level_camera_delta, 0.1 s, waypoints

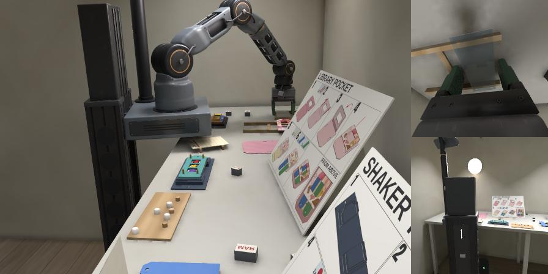R 319 378 1609, 0 100 1, -99 0 10, 70. Base. Camera 401, -1 28 96, 100 5 0

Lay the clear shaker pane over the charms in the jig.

R500499500500502500451 B500500500
